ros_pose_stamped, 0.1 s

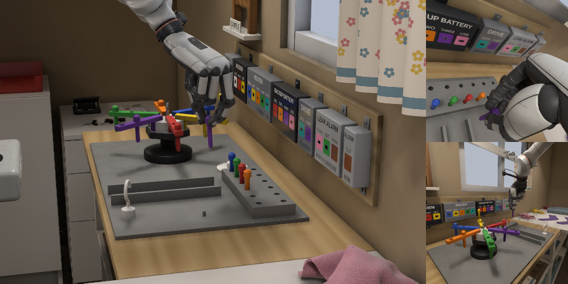R 608 -268 194, 1 -1 -100, 74 -68 2, 7, tips 22 51 176, 33 77 178, 9 81 178, -15 61 80, -31 59 72. Base. Camera 243 -1760 583, 23 93 -28, 97 -24 0
pose: {position: {x: 0.6082, y: -0.2680, z: 0.1943}, orientation: {x: 0.915, y: 0.403, z: 0.005, w: 0.007}}
gripper: {position: 0.0068}
thumb: {thumb_x: 0.0216, thumb_y: 0.0509, thumb_z: 0.1763}
index: {index_x: 0.0332, index_y: 0.0766, index_z: 0.1776}
middle: {middle_x: 0.0090, middle_y: 0.0815, middle_z: 0.1781}
ring: {ring_x: -0.0147, ring_y: 0.0607, ring_z: 0.0799}
little: {little_x: -0.0311, little_y: 0.0590, little_z: 0.0724}
base: {forward: 0.0000, left: 0.0000, turn_left: 0.000}

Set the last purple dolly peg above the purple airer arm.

pose: {position: {x: 0.5774, y: -0.2256, z: 0.2096}, orientation: {x: 0.926, y: 0.379, z: -0.002, w: -0.001}}
gripper: {position: 0.0000}
thumb: {thumb_x: 0.0215, thumb_y: 0.0603, thumb_z: 0.1734}
index: {index_x: 0.0327, index_y: 0.0737, index_z: 0.1772}
middle: {middle_x: 0.0088, middle_y: 0.0754, middle_z: 0.1752}
ring: {ring_x: -0.0151, ring_y: 0.0611, ring_z: 0.0794}
little: {little_x: -0.0302, little_y: 0.0585, little_z: 0.0728}
